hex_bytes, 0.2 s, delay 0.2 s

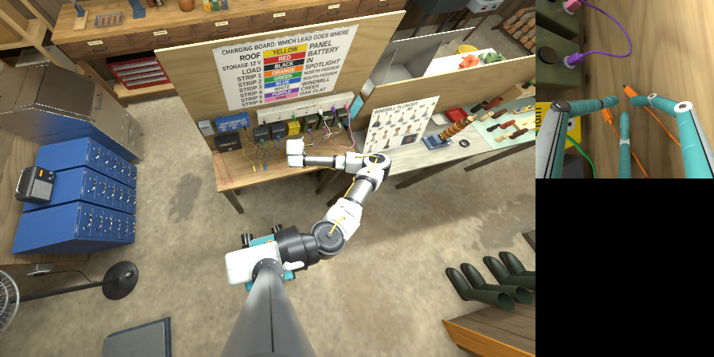R 207 1003 632, 27 81 52, -37 59 -72, 20, tips 0 -17 200, 14 8 200, -14 8 200. Base. Camera 1049, 0 93 37, 100 0 0

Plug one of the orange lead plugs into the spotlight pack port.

82481B88E7FD83484BE2A800800800800800800800800800800800800
